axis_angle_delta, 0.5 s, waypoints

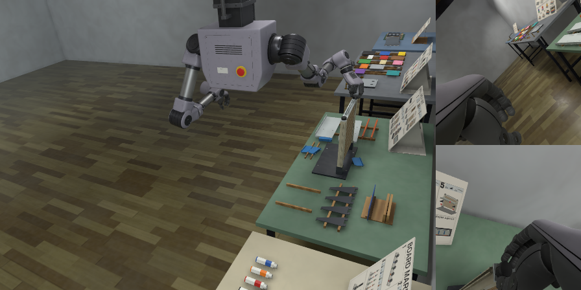R 578 -401 340, 0 0 -100, -53 -85 0, 20, tips 14 28 124, 22 64 125, 5 62 124, -12 42 56, -28 39 52. L 350 306 295, 26 10 -96, -96 12 -24, 25, tips 15 -27 124, 22 -67 125, 5 -66 125, -11 -40 66, -27 -38 59. Base. Camera -1293 -675 1095, 73 47 -49, 49 -87 -10

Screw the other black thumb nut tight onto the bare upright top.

right position: 0.0 0.0 0.0; rotation: 0.43 0.14 -0.89 0.1; gripper: 3.6; thumb: 0.1 -0.7 0.0; index: 0.1 0.9 0.0; middle: 0.0 0.9 0.1; ring: 0.0 -0.2 0.6; little: 0.0 -0.1 0.4
left position: 0.0 0.0 0.0; gripper: 2.5; thumb: 0.0 0.0 0.0; index: 0.0 -0.1 0.0; middle: 0.0 0.0 0.0; ring: 0.0 0.0 0.0; little: 0.0 0.0 0.0
base: 0.0 0.0 0.0
